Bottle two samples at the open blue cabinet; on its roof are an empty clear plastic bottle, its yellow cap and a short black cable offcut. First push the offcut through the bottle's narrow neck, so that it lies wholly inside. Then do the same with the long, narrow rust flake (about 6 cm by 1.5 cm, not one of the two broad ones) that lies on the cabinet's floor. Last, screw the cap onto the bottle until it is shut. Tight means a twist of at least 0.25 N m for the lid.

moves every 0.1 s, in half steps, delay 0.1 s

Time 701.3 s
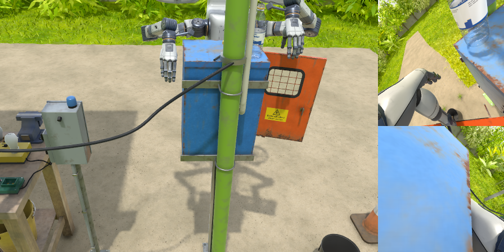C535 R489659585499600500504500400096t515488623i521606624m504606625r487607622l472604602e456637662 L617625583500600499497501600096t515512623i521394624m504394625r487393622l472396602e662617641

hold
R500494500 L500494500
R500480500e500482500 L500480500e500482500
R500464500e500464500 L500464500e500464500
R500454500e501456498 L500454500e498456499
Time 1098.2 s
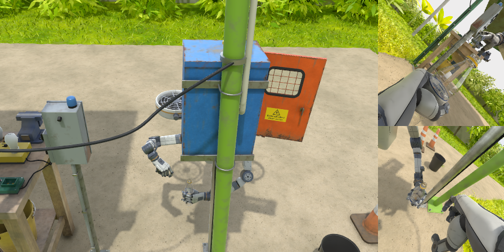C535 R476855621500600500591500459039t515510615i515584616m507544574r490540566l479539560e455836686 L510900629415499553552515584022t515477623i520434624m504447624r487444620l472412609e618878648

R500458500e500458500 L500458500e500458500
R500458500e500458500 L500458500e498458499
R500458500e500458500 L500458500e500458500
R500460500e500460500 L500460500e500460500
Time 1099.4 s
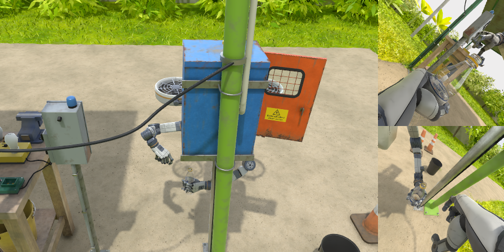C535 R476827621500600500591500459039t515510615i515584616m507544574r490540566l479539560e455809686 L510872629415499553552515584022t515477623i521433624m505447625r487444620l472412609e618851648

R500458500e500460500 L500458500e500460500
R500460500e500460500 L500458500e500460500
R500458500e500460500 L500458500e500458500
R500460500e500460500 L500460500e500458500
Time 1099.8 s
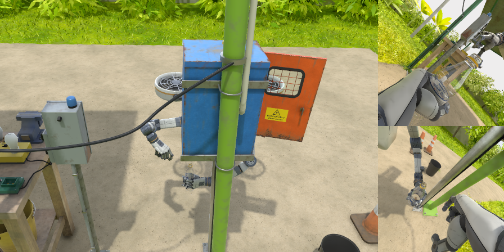C535 R476819621500600500591500459039t515510615i515584616m507544574r490540566l479539560e455800686 L510864629415499553552515584022t515477623i521433624m505447625r487444620l472412609e618842648

R500460500e500458500 L500460500t502493499m500502499r500501500e500458500
R500460500e500458500 L500460500e500460500
R500458500e500460500 L500458500e500460500
R500460500e500460500 L500458500e500458500
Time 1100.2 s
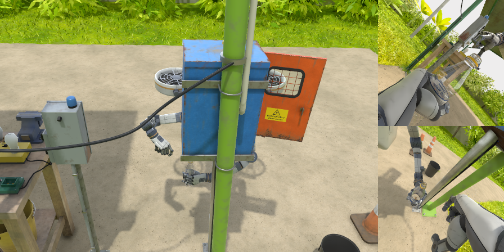C535 R476810621500600500591500459039t515510615i515584616m507544574r490540566l479539560e455791686 L510855629415499553552515584022t516477623i521433624m505447625r487444620l472412609e618833648

R500458500e500458500 L500458500e500458500
R500458500e500458500 L500458500e500458500
R500458500e500458500 L500458500e500458500
R500458500e500458500 L500458500e500458500
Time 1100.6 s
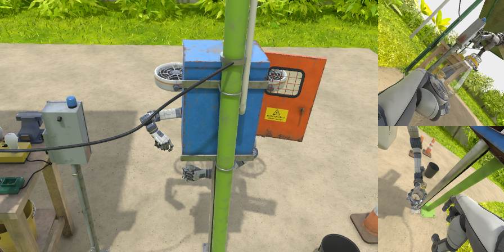C535 R476799621500600501591500459039t515510615i515584616m507544574r490540566l479539560e455782686 L510845629415499553552515584022t516477623i521433624m505447624r487444620l472412609e618824648

R500458500e500458500 L500460500e500458500
R500460500e500460500 L500460500e500460500
R500462500e500460500 L500460500e500460500
R500464500e500460503 L500462500e497460500
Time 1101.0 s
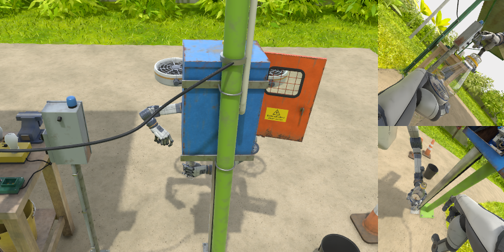C535 R476790621500600500591500459039t515510615i515584616m507544574r490540566l479539560e455773686 L510836629415499553552515584022t516477623i521433624m505447624r487444620l472412609e618815648

R500468500e502462504 L500470500e493460502
R500476500e502470504 L500476500e493468502
R500482500e502480501 L500482500e497478500
R500488500e500488500 L500488500e500488500
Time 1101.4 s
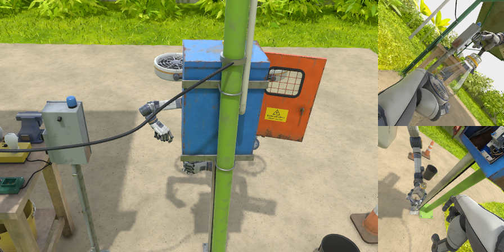C535 R476785621500600500591500459039t515510615i515584616m507544574r490540566l479539560e456766686 L510831629415499553552515584022t516477623i521433624m505447624r487444620l472412609e617807648

L500494500
hold
hold
R499496502 L500496500
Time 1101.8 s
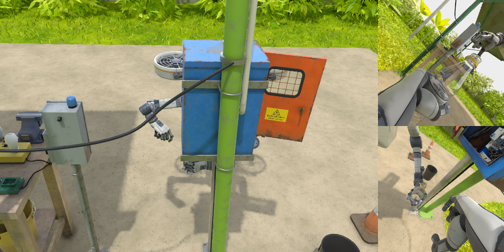C535 R476784621500600500591500459039t515510615i515584616m507544574r490540566l479539560e456766686 L510830629415499553552515584022t516477623i521433624m505447624r487444620l472412609e617807648

R499492502 L500492500t500493500i499504499
R500488500e500488500 L500486500e500488500
R501482498e500478500 L500482500e497478500
R500476500e502472501 L500476500e497472500
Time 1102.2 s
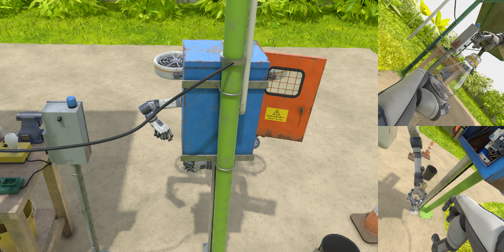C535 R476782621500600500591500459039t515510615i515584616m507544574r490540566l479539560e456763686 L510828629415499553552515584023t516478624i521434624m505447624r487444620l472412609e617804648

R500470500e500468500 L500470500e500468500
R500462500e500462500 L500462500e500464500
R500456500e500460500 L500456500e501460498
R500452500e500458497 L500452500e504458498
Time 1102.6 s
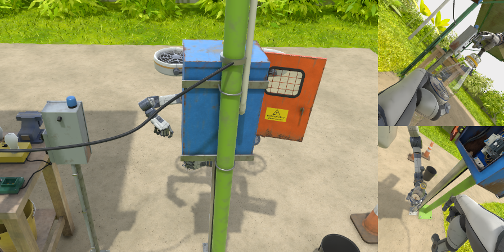C535 R476773621500600500591500459039t515510615i515584616m507544574r490540566l479539560e456755686 L510819629415499553552515584023t516478624i521434624m505447624r487444620l472412609e617797648

R500450500e500456497 L500450500e504458498
R500454500e498456499 L500454500e503458500
R500458500e500458500 L500458500e500458500
R500460500e500460500 L500458500e500458500
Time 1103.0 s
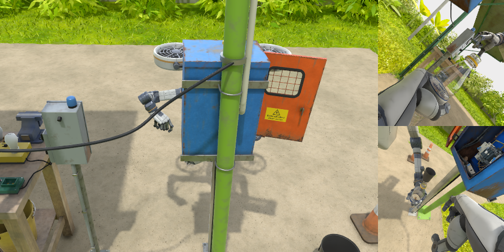C535 R476764621500600500591500459039t515510615i515584616m507544574r490540566l479539560e455746686 L510810629415499553552515584023t516478624i521434624m505447624r487444620l472412609e618787648

R500458500e500458500 L500458500e500458500
R500458500e500458500 L500458500e500460500
R500458500e500458500 L500458500e500460500
R500460500e500460500 L500460500t499492499e500460500
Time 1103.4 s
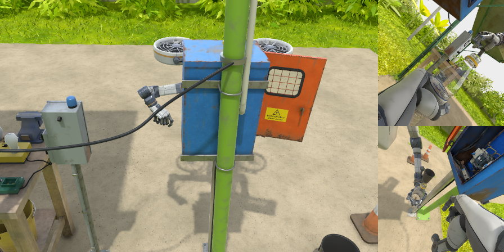C535 R476754621500600500591500459039t515510615i515584616m507544574r490540566l479539560e455736686 L510799629415499553552515584023t516478624i521434624m505447624r487444620l472412609e618778648

R500460500e500460500 L500460500e500460500
R500462500e500460500 L500460500e500460500
R500462500e500460500 L500462500e500460500
R500462500e500462500 L500462500e500460500
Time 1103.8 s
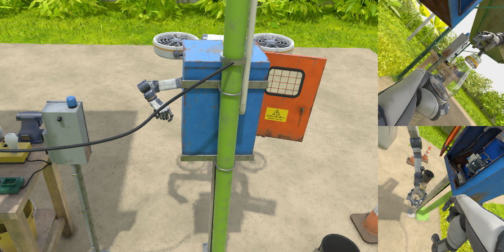C535 R476746621500600501591500459039t515510615i515584616m507544574r490540566l479539560e455728686 L510792629415499553552515584023t515478624i521434624m505447625r487444620l472412609e618769648

R500462500e500462500 L500462500e500460500
R500458500e500460500 L500458500e500460500
R500458500e500458500 L500458500t501492499i500503500e500458500
R500460500e500458500 L500460500e500458500
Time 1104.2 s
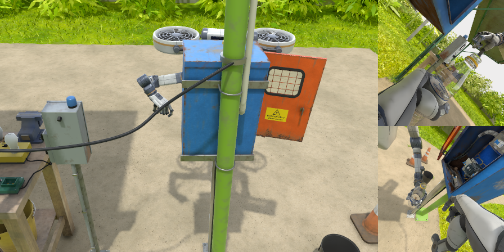C535 R476737621500600500591500459039t515510615i515584616m507544574r490540566l479539560e455719686 L510783629415499553552515584023t515478624i521434624m505447625r487444620l472412609e618760648

R500462500e500460500 L500460500e500460500
R500462500e500462500 L500460500e500460500
R500458500e500458500 L500458500e500460500
R500456500e500458500 L500458500e500458500
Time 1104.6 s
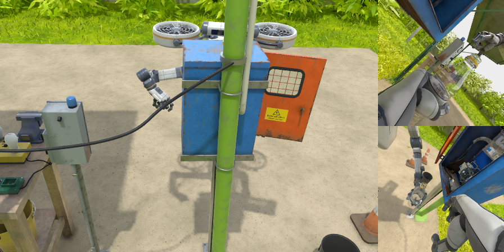C535 R476727621500600500591500459039t515510615i515584616m507544574r490540566l479539560e455710686 L510773629415499553552515584023t515478624i521433624m505447624r487444620l472412609e618751648

R500456500e500458500 L500458500e500458500
R500460500e500458500 L500460500e500458500
R500458500e500458500 L500458500e500458500
R500460500e500458500 L500458500e500458500
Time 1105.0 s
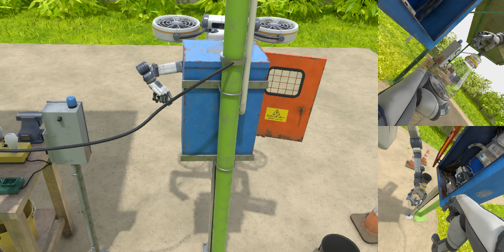C535 R476719621500600500591500459039t515510615i515584616m507544574r490540566l479539560e455701686 L510765629415499553552515584023t515478624i521433624m505447624r487444620l472412609e618742648

R500460500e500460500 L500460500e500460500
R500458500e500460500 L500460500e500460500
R500458500e500460500 L500458500e500460500
R500460500e500460500 L500458500e500460500
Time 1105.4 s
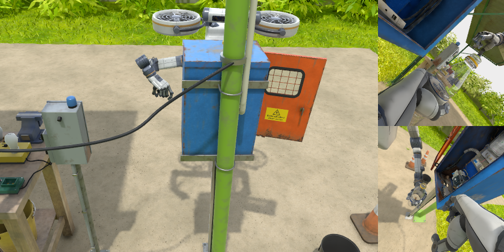C535 R476710621500600500591500459039t515510615i515584616m507544574r490540566l479539560e455691686 L510756629415499553552515584023t515478624i521433624m505447625r487444620l472412609e618733648

R500462500e500460500 L500460500t502491498e500460500
R500460500e500460500 L500460500e500460500
R500462500e500460500 L500462500e500460500
R500460500e500460500 L500460500e500460500
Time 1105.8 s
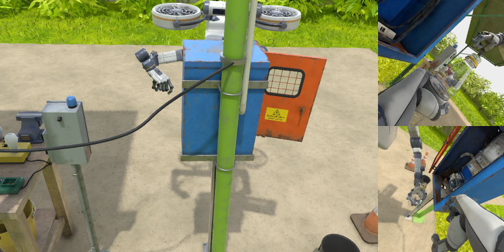C535 R476701621500600501591500459039t515510615i515584616m507544574r490540566l479539560e455683686 L510747629415499553552515584022t516477623i521433624m505447624r487444620l472412609e618724648

R500458500e500460500 L500458500e500460500
R500460500e500460500 L500460500e500460500
R500462500e500462500 L500464500e500460500
R500464500e502462501 L500462500e497460500
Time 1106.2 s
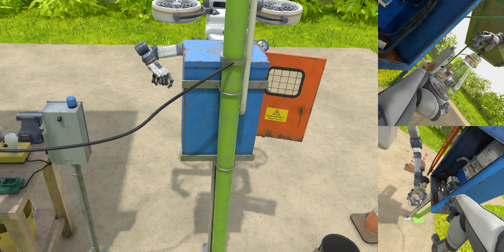C535 R476692621500600500591500459039t515510615i515584616m507544574r490540566l479539560e455674686 L510738629415499553552515584022t516477623i521433624m505447624r487444620l472412609e618716648

R500466500e500462503 L500466500t500493499e496460502
R500472500e502464504 L500472500e493462502
R500478500e500474503 L500480500e496472502
R500486500e500484500 L499484502e500484500
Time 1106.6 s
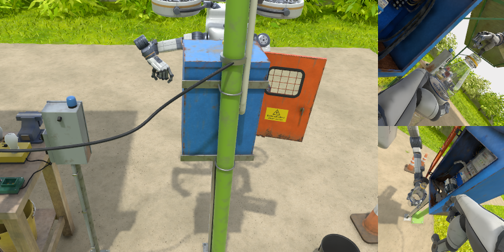C535 R476686621500600500591500459039t515510615i515584616m507544574r490540566l479539560e456667686 L510731629415499553552515584022t516477623i521433624m505447624r487444620l472412609e617708648

R500492500e500492500 Le501494498
L500496500
hold
hold
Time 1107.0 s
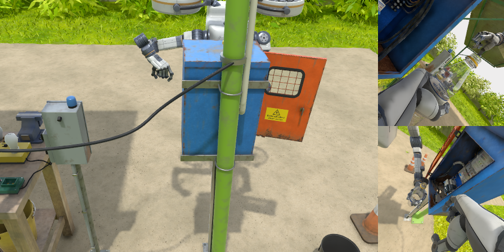C535 R476684621500600501591500459039t515510615i515584616m507544574r490540566l479539560e456666686 L510730629415499553552515584022t516477623i521433624m505447624r487444620l472412609e617707648

R500494500 L500496500
R500484500e500486500 L500486500e500486500
R500472500e500472500 L500472500e499470502
R500460500e500460500 L500458500e500460500
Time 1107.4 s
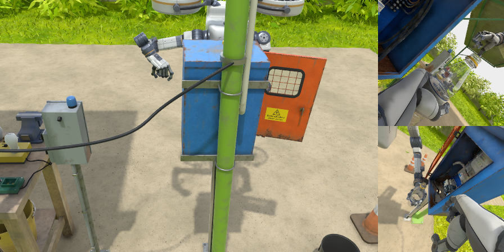C535 R476681621500600500591500459039t515510615i515584616m507544574r490540566l479539560e456662686 L510726629415499553552515584022t516477623i521433624m505447624r487444620l472412609e617704648

R500452500e500456497 L500450500e506458499
R500450500e500456497 L501450498e506458499
R500454500e498458499 L501454498e504458498
R500458500e500460500 L500458500e501458498
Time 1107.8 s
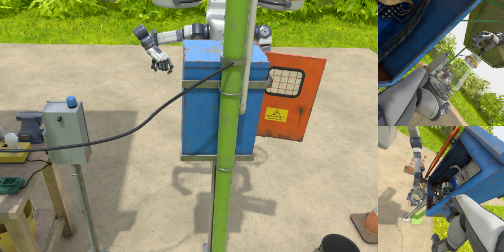C535 R476672621500600500591500459039t515510615i515584616m507544574r490540566l479539560e455653686 L510717629415499553552515584022t516477623i521433624m505447624r487444620l472412609e618695648

R500460500e500460500 L500460500e500460500
R500462500e500460500 L500462500e499460502
R500460500e500460500 L499460502e500460500
R500460500e500460500 L499460502e500460500
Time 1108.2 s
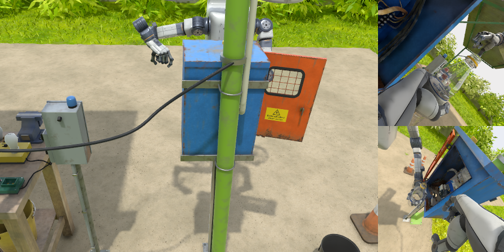C535 R476663621500600501591500459039t515510615i515584616m507544574r490540566l479539560e455644686 L510708629415499553552515584022t516477623i521433624m505447624r487444620l472412609e618686648

R500464500e500462503 L500462500e499460502
R500472500e502464504 L500472500e493460502
R500486500e502478504 L500484500e493476502
hold
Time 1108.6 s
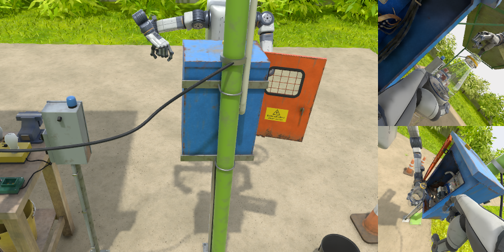C535 R476655621500600500591500459039t515510615i515584616m507544574r490540566l479539560e456637686 L510701629415499553552515584022t516477623i521433624m505447624r487444620l472412609e617678648

hold
hold
hold
hold
R500498500t500499501i500501502m500500502
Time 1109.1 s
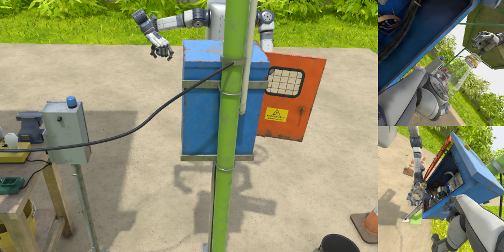C535 R476656621500600500591500459040t515510615i515584616m507544574r490540566l479539560e456637686 L510701629415499553552515584022t516477623i521433624m505447624r487444620l472412609e617678648

Rt501494505i502508506m499502516 L500500500
Rt501487509i504515509m498514537
Rt497482507i505518506m499545547
Rt499486503i506510503m501559535 Lt499494500i500504499r501501500
Rt501492500i505503501m502544515
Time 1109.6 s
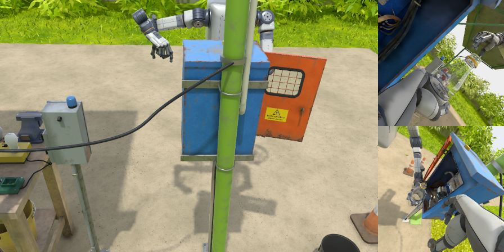C535 R476655621500600500591500459086t514492624i520604625m505581624r490540566l479539560e456637686 L510701629415499553552515584022t516477623i521433624m505447624r487444620l472412609e617678648

Rt501496499i503502500m501526502
Rm500509499
Lt501492499r500501499
Rt500504501i500498501m500499500
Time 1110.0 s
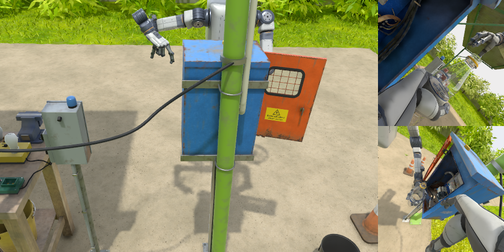C535 R476655621500600500591500459096t515488623i523605625m506606625r490540566l479539560e456637686 L510701629415499553552515584023t515478624i521434624m505447624r488444621l473412609e617678648

R502478501t500516501i500488501m500488500
R502446504500502500500t500516501
R503420505498504499500t500513500i501489500m500489500
R506406505498506499500t500511500i501490500m500488500
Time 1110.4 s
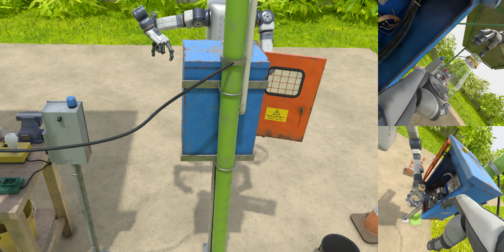C535 R476648621500600500591500458077t515503624i523594626m506595625r490540566l479539560e455634684 L510701629415499553552515584023t515478623i521434624m505447624r488444620l473412609e617678648

R506400505500506500500t500507500i500489500m500488500
R505398504501506498500t500504500i500501500m501500500
R510400503501506498500t500508500i499500500m500500499r500500499l500500499
R520402500500506500500t500499500i500501500m500499500r500501500l500501500
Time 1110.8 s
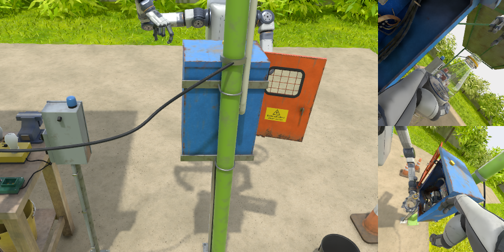C535 R478623622501600500588499453062t515511624i524588626m506588625r490540566l479539560e454622677 L510701629415499553552515584023t515478623i521434624m505447624r488444620l473412609e617678648

R538412494500506500500t500503500i500495500m500494500
R559426486500506500500t500505500i500494500m500493500r500501498l500501498 Lt502492499
R577444479500508500500t500510499i500493499m500493499r500500497
R589466473500508500500t500499500i500497500m500498500r500499501l500499501
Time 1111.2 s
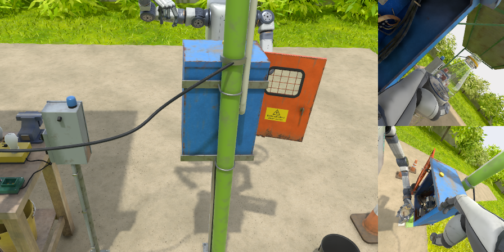C535 R488607620500600500586500449052t515515624i523582626m506581625r490541565l479540558e456607672 L510701629415499553552515584022t516478623i521434624m505447624r488444620l473412609e617678648

R595482470501506498500r500500502l500500501e514462473 L493478502
R596492468500506497500i500501500r500500502 L479446507
R596496468500506497500l500500501 L471422508500502500500
R597494470498506499500 L465408509
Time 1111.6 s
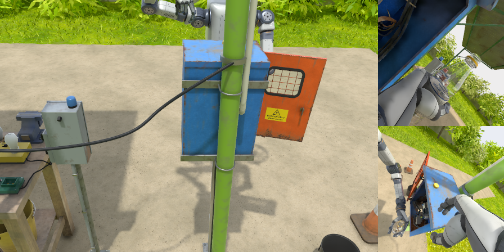C535 R511604613500600500583500444052t515513624i523580625m506580625r490540566l478540559e459598666 L506691631415499553553515584022t516478623i521434624m505447624r488444620l473412609e618677646

R597496470500506500500 L462402506
R597500470501506498500 L462400503
R596506468500506497500 L462400500
R594510467e542464459 L460402496
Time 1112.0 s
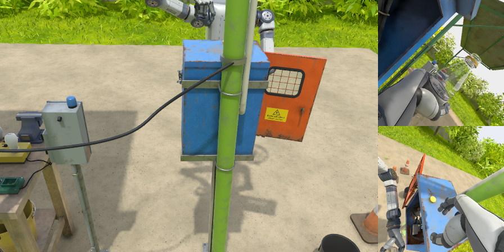C535 R532604606500600500580500440053t515513624i523581625m506580625r490540566l478539560e467587658 L498669632416499554553515583022t516478623i521434624m505447624r488444620l473412609e616672640

R585514470498502499500e540472458 L461404492
R572518473 L463410489499498502500
R557520479 L467422490
R544518483 L473438492
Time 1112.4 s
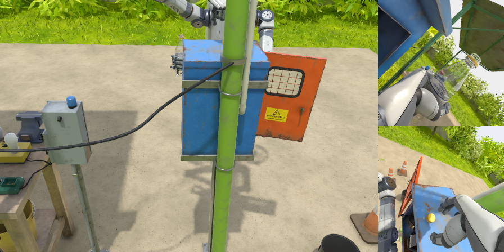C535 R548607601500600500579500439053t515513624i523581625m506580625r490540566l478539560e476581650 L490652630415499553553515584022t516478623i521434624m505447624r488444620l473412609e608665633

R526512490 L484462495
R509504495 L494486498
hold
hold
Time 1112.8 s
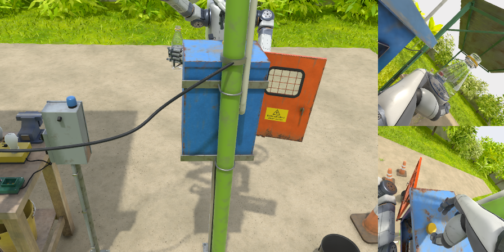C535 R552609599500600500579500439053t515513624i523581625m506580625r490540566l478539560e478580648 L487645630415499553553515584022t516478623i521434624m505447624r488444620l473412609e606662631

R496516499t500502500i500498500m500498500 L500500500
R492532497t500505500l501500499
R491538495t500501500i501500500m500499500l501500500
R491538495i500499500
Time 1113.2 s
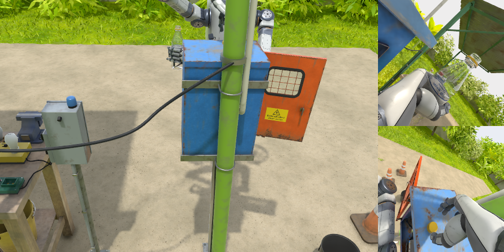C535 R551615598500600500579500439048t515516624i524579625m506579625r490540566l479539560e476582649 L487645630415499553552515584022t516478623i521434624m505447624r488444620l473412609e606662631

R494532498t500499500
R497526498i500499500
R498524499
R498520499
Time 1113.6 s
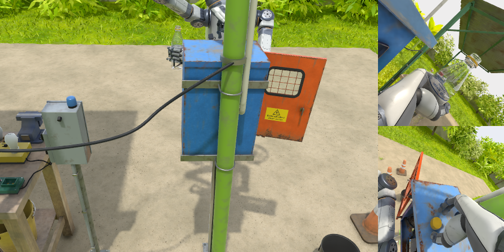C535 R550620598500600500579500439049t515515624i524579625m506579625r490540566l479539560e474585649 L487645630415499553552515584022t516478623i521434624m505447624r488444620l473412609e606662631

hold
R500502500
hold
hold
